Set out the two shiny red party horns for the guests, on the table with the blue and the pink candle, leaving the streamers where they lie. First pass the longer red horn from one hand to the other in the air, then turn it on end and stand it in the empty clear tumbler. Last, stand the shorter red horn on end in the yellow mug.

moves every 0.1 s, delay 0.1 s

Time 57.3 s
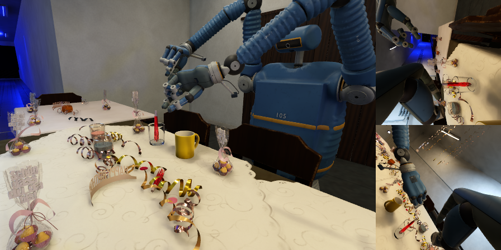C515 R476507539460582460483451415018t526544698i528606700m511570620r481565606e589412567 L479539466435565460562514423008t527450697i529402699m510430618r482435605e630435450

L492510457508485489500t502484496i503516495
L493510456507483490500t500508502i499492502m500500504r500500504
L495510455506482491500t498513504i497485504m500500504
L497508455504481492500m500500504
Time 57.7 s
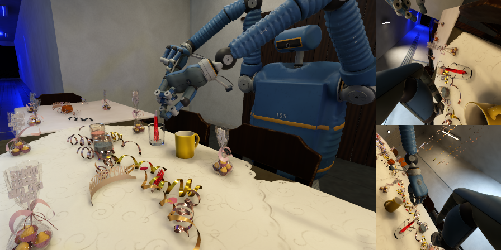C515 R476507539460582460483451415018t526544698i528606700m511570620r481565606e589412567 L477544451453577457576511436000t528444696i530407697m511431617r482436604e626436452

L498507454503480493500m500499502
L499506454502480495500t500501500
L499504454501479496500
L500501456500479497500
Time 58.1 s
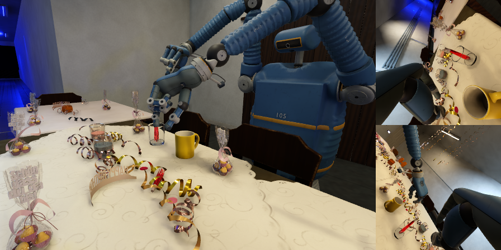C515 R476507539460582460483451415018t526544698i528606700m511570620r481565606e589412567 L477548434473584453590505457012t526452698i528398700m511430620r482435607e619439462

L500497460499480499500
L501496463498482500500e478519527
L501501465498483500500e481520512
L501507465498484500500e481522500
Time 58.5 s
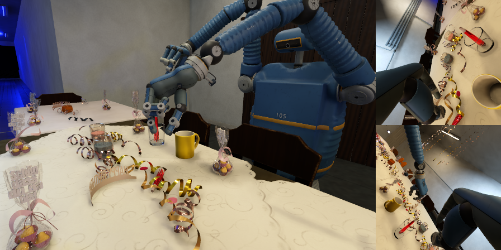C515 R476507539460582460483451415018t526544698i528606700m511570620r481565606e589412567 L478548419488585449598503481012t526452698i528398700m511430620r482435607e612444473

L501516471498486500500e481523495
L501524479498490501500e482523494
L502526488498494501500e485521495
L502523495e487518497
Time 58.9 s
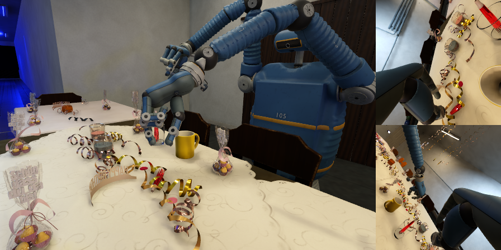C515 R476507539460582460483451415018t526544698i528606700m511570620r481565606e589412567 L478555409498586449600501498012t526452698i528398700m511430620r482435607e607450471

L501515499
hold
hold
hold
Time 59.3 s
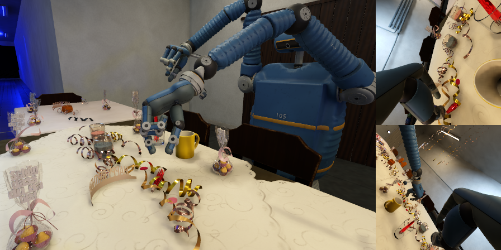C515 R476507539460582460483451415018t526544698i528606700m511570620r481565606e589412567 L478561408498585447600502499012t526452698i528398700m511430620r482435607e605453471

L502505499
L502512498e493511491
L502519498e491514489
L501519497e491515490
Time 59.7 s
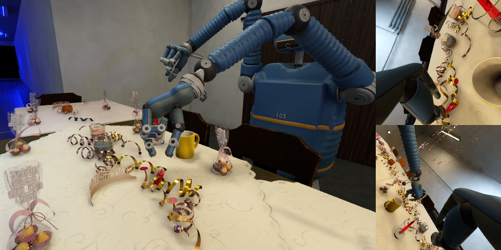C515 R476507539460582460483451415018t526544698i528606700m511570620r481565606e589412567 L478564408498585447600502499012t526452698i528398700m511430620r482435607e604454471

L501519498e490516491
L501520498e490517491
L501518499e491516492
L501517499e492515492
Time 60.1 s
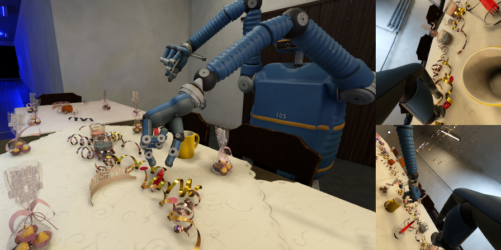C515 R476507539460582460483451415018t526544698i528606700m511570620r481565606e589412567 L478572406498585447600502499012t526452698i528398700m511430620r482435607e602458469

L502514500e492514492
L502511500e494512493
L502508500e495511493
L502506500e495510493
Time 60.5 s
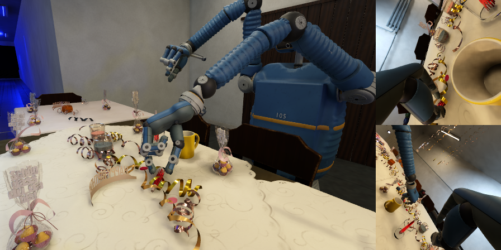C515 R476507539460582460483451415018t526544698i528606700m511570620r481565606e589412567 L478578406498585447600502499012t526452698i528398700m511430620r482435607e600461468

L502503500500499500500e496508493
hold
hold
hold
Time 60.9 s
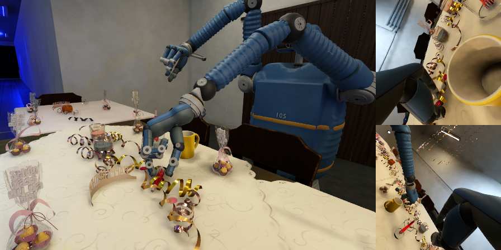C515 R476507539460582460483451415018t526544698i528606700m511570620r481565606e589412567 L478579406498585447600502500012t526452698i528398700m511430620r482435607e599462468

L501498500t500497500i500503500
L500498500i500502500m500500499r500500499
Lm499500500r500501500
Lt500496500i500504500
Lt500496500
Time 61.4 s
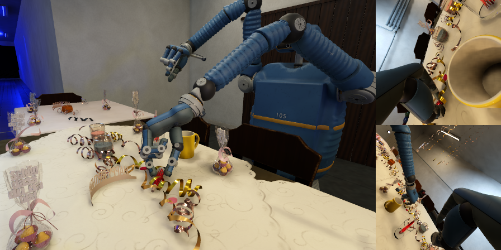C515 R476507539460582460483451415018t526544698i528606700m511570620r481565606e589412567 L478579406499585447600502500008t526449698i529400700m510430620r482436606e599462468

Lt500496500i501504500
Lt500498499m501500500r500499500
L501499500t500493498i501508498m501500496r500499496
Lt501487496i502514496m501501495r500500495
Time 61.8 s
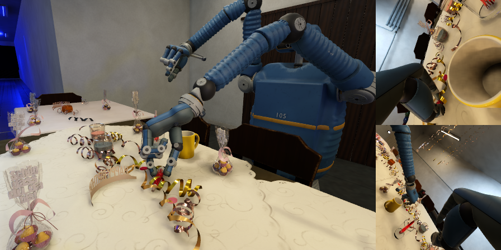C515 R476507539460582460483451415018t526544698i528606700m511570620r481565606e589412567 L478579406499585447600502500005t527447698i529403700m511430620r482436607e599462468

Lt501485496i502515495m500501495r500500495
Lt501484495i502515495m500500495r500500495
Lm500500495r500500495
Lm500500495r500499495
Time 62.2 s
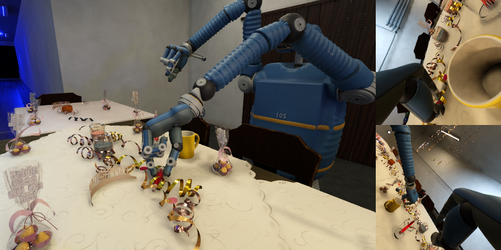C515 R476507539460582460483451415018t526544698i528606700m511570620r481565606e589412567 L478579406499585447600502500002t526446697i529404700m511430613r482435600e599462468

Lt502485496m500500495r500499496
Lm500500495r500499496
Lm500500495r500499496
L502497499502500500500m500500495r500499496
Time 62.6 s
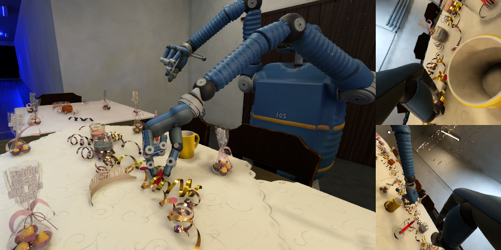C515 R476507539460582460483451415018t526544698i528606700m511570620r481565606e589412567 L478579406499585447600502500002t527445697i529404700m511430606r482434594e599462468

L501495499504500500500
L501493497506500500500m500498497r500498498
L500492497508501499500e511507449
L501491496510500499500e513511442
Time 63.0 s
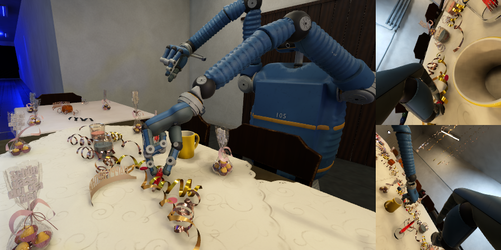C515 R476507539460582460484451415018t526544698i528606700m511570620r481565606e589412568 L478578406499587451600501500003t527445697i529404700m511429602r482432590e601461462

L501489495511500499500
L501487494513500499500
L500487494514500499500
L500486492516500499500
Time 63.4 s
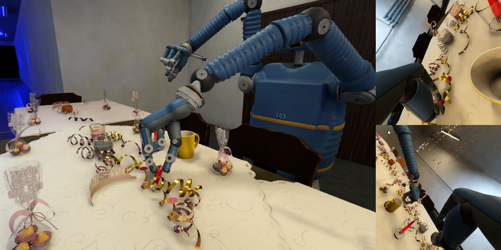C515 R476507539460582460483451415018t526544698i528606700m511570620r481565606e589412568 L477575405501593463600499500003t527445697i529404700m511428601r482432590e606463443

L500485493518500499500
L501484495520500499500
L500482498521500499500
L500481502521500498500
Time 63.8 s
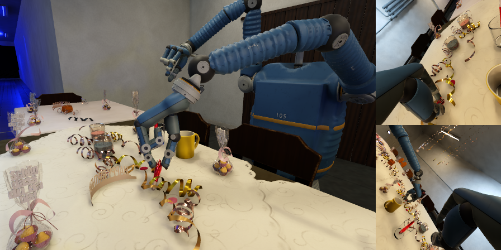C515 R476507539460582460484451415018t526544698i528606700m511570620r481565606e589412568 L477570404504599484600496499003t527445697i529404700m511428601r482432590e611472426

L500476505521498498500
L499465508516494499500
L498453510511489501500
L500450513508485502500
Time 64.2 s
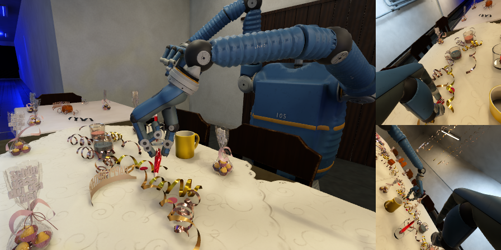C515 R476507539460582460483451415018t526544698i528606700m511570620r481565606e589412568 L476561407506599508600494503003t527445697i529404700m511428601r482432590e610482421

L505458513508482503500
R502498500 L510471512510482505500
L512480511511483506500e525476489
L514484511512484507500e525478488
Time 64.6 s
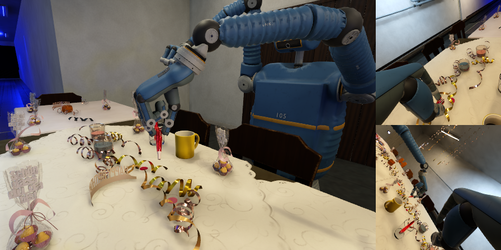C515 R476507539460582460483451415018t526544698i528606700m511570620r481565606e589412568 L477546413496598522596498527003t527445697i529404700m511428601r482432590e619466421

L514486512513485506500
L515487512513485506500
L515487512512485506500
L515488513512485506500
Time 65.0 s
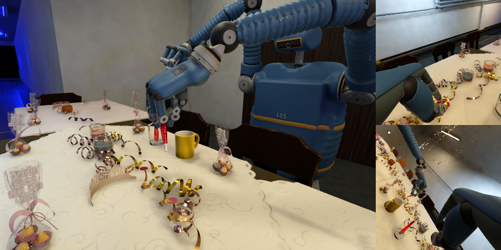C515 R476507539460583460483451415018t526544698i528606700m511570620r481565606e589412568 L481541418483593534590500544003t527445697i529404700m511428601r482432590e628458419

L515488513512484505500
L515489513512485504500
L514488513512485504500
L515489514511484505500
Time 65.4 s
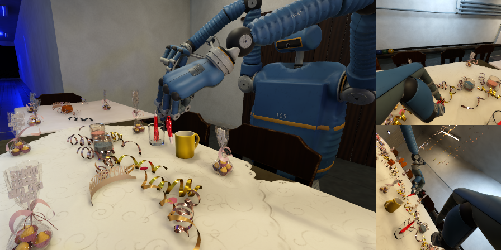C515 R476507539460583460483451415018t526544698i528606700m511570620r481565606e589412568 L485537423468584543579499562003t527445697i529404700m511428601r482432590e636446423

L515491516511484505500
L516492518510483505500
L515494519509483504500
L515495521507482503500
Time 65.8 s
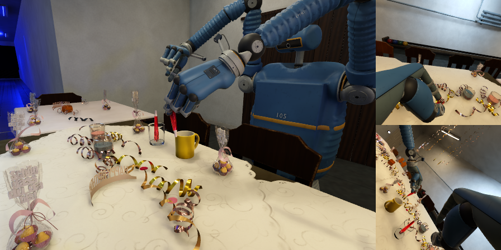C515 R476507539460583460483451415018t526544698i528606700m511570620r481565606e589412568 L489533429450574545563495578003t527445697i529404700m511428601r482432590e640434436

L515497522507482503500
L515498524506481503500
R502498500 L515500525505481502500
L514501526503481501500
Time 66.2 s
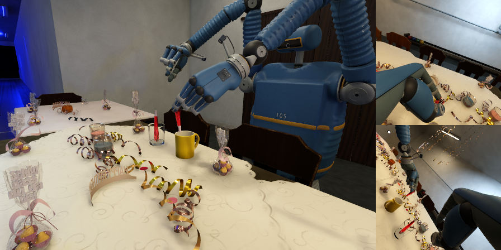C515 R476507539460583460483451414018t526544698i528606700m511570620r481565606e589412567 L495532438434566537540489591003t527445697i529404700m511428601r482432590e638423471

L513502524502483501500
L509502518501487501500e489509563
L505501511500493500500e493507530
L503501507500496499500e497503508
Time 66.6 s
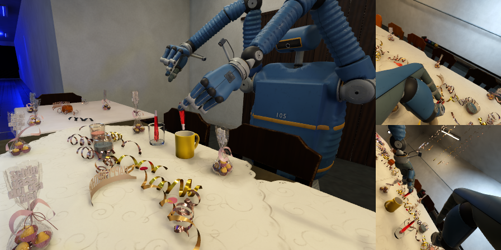C515 R476507539460583460483451415018t526544698i528606700m511570620r481565606e589412567 L498532444426563524522488597003t527445697i529404700m511428601r482432590e635425497

L503502507500498499500e498501499
L503501508501497499500e499500497
L504500507500497500500e499500497
L504499508500496500500e499500497
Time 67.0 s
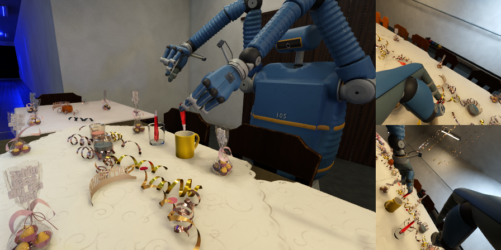C515 R476507539460583460483451415018t526544698i528606700m511570620r481565606e589412567 L498533445426564522518488598003t527445697i529404700m511428601r482432590e636424498

L505501508500495500500e499501497
L505501508501495500500e498501497
Le496502498
hold
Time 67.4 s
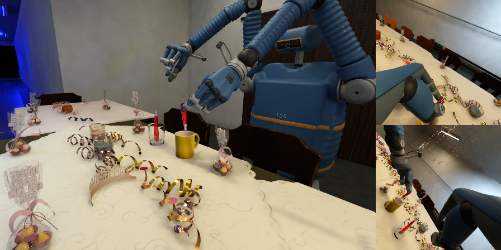C515 R476507539460582460483451415018t526544698i528606700m511570620r481565606e589412567 L500534448424563516511488599003t527445697i529404700m511428601r482432590e637423497

hold
hold
L501500500
L501507499499501500500e493503477
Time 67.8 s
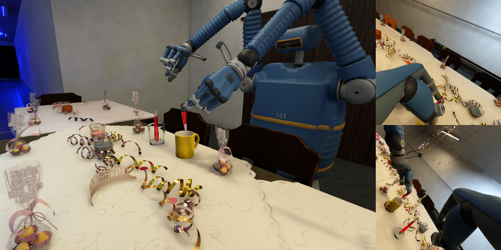C515 R476507539460582460483451415018t526544698i528606700m511570620r481565606e589412567 L500534448425563517512487599003t527445697i529404700m511428601r482432590e637423497

L501516499498502501500e490504455
L500526498498502501500e486508436
L500532498499502502500e482514429
L500534499e480519433
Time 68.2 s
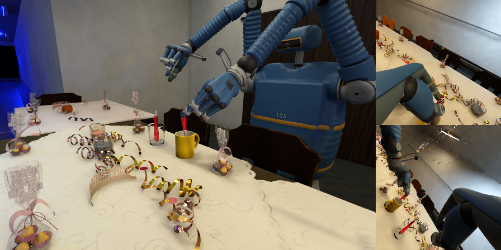C515 R476507539460582460484451415018t526544698i528606700m511570620r481565606e589412567 L499541448425564516513490599003t527445697i529404700m511428601r482432590e635424484

L501532501e481522441
L501527501e484522451
L502522500e485520466
L502516500e488515480
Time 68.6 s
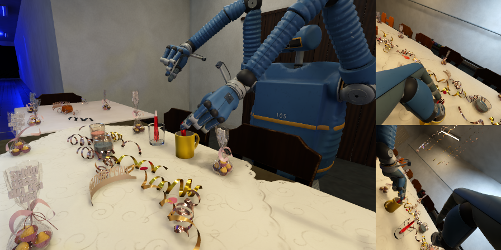C515 R476507539460582460483451415018t526544698i528606700m511570620r481565606e589412567 L499553448424563517514491599003t527445697i529404700m511428601r482432590e629430464

L502511500e490511489
Le493507495
L501501500
hold
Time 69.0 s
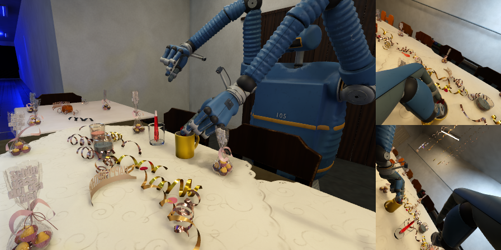C515 R476507539460582460483451415018t526544698i528606700m511570620r481565606e589412567 L499557447424563517514490598003t527445697i529404700m511428601r482432590e626434458

hold
Lt501492498i501508498
Lt499500500i500501500
Lt500501500i500498500
L502499500499500500500t500502500i500498500
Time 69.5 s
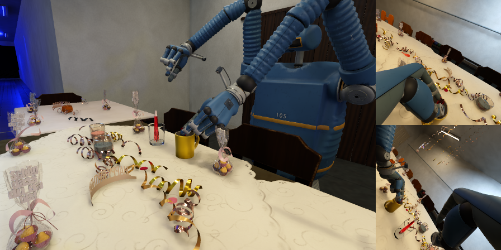C515 R476507539460582460483451415018t526544698i528606700m511570620r481565606e589412567 L499557448424563517514490598006t526447698i529403700m511428601r482432590e626434458

hold
hold
hold
hold
L502495499t500502500i499498500
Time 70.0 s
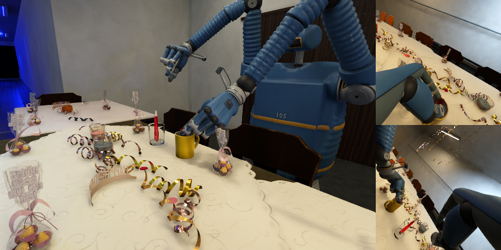C515 R476507539460582460483451415018t526544698i528606700m511570620r481565606e589412567 L499557448424563517514491599007t526448698i529402700m511428601r482432590e626434459

L504490499
L507483499t500505500i499496500m500500503r500502504
L511476498m500505507r500502508
L515470497i500497500m500500509r500502508
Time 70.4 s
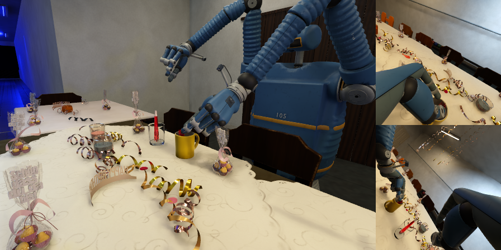C515 R476507539460582460483451415018t526544698i528606700m511570620r481565606e589412567 L500554447424563517514491599012t526452698i528399700m511428603r482433592e628432459

L518465496m500503509r500501509
L521461495m499499511r500501508
L523460495r500501507
L522462495t500501500
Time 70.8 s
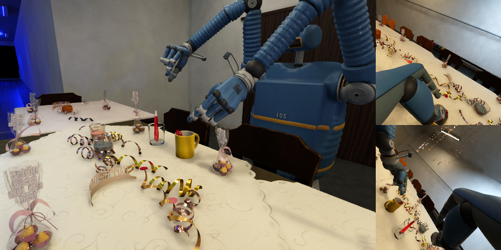C515 R476507539460582460483451415018t526544698i528606700m511570620r481565606e589412567 L507541446424563517514491599013t526453698i529396700m511431616r482435604e639424462

L520467496m500499502
L516473496
L513478496m500500501e519493500
L509485497m500500501e512497493
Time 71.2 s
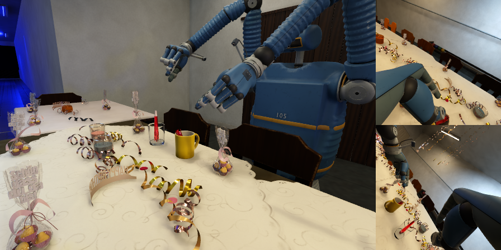C515 R476507539460582460483451415018t526544698i528606700m511570620r481565606e588412567 L514529444424563517514491599015t526454698i529396700m511430619r482435606e652417466

hold
L502496500
hold
hold
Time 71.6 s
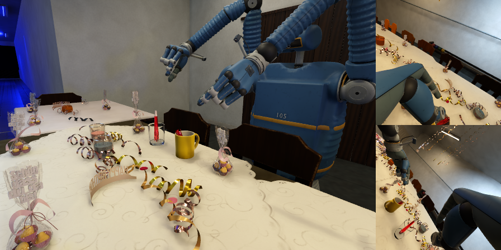C515 R476507539460582460483451415018t526544698i528606700m511570620r481565606e588412567 L515527444424563517514491599015t526454698i529396700m511430620r482435606e656416464

L502498500
hold
hold
hold
hold
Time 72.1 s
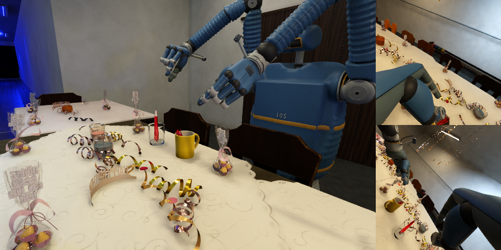C515 R476507539460582460483451415018t526544698i528606700m511570620r481565606e589412567 L515527444424563517514491599015t526454698i529396700m511430620r482435606e656416464

hold
hold
hold
hold
